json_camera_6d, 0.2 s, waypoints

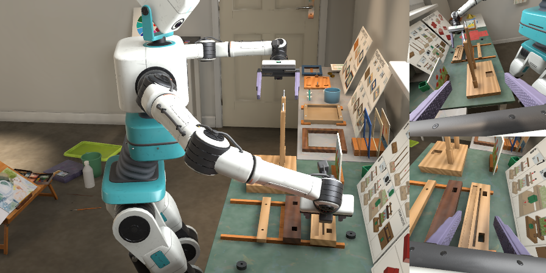R 334 220 1341, 19 35 92, 98 4 -22, 78. L 272 -155 1796, -12 80 -59, -99 -2 17, 128. Base. Camera 796, -4 -92 -38
{"right": {"position": [0.334, 0.220, 1.341], "rotation": [0.115, -0.937, 0.329, 0.975, 0.043, -0.217], "gripper": 0.078}, "left": {"position": [0.272, -0.155, 1.796], "rotation": [-0.121, -0.606, -0.786, -0.985, -0.024, 0.169], "gripper": 0.128}, "base": [0.000, 0.000, 0.000]}

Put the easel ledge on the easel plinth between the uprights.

{"right": {"position": [0.334, 0.243, 1.351], "rotation": [0.122, -0.934, 0.335, 0.973, 0.047, -0.225], "gripper": 0.078}, "left": {"position": [0.272, -0.155, 1.796], "rotation": [-0.121, -0.606, -0.786, -0.985, -0.023, 0.170], "gripper": 0.128}, "base": [0.000, 0.000, 0.000]}
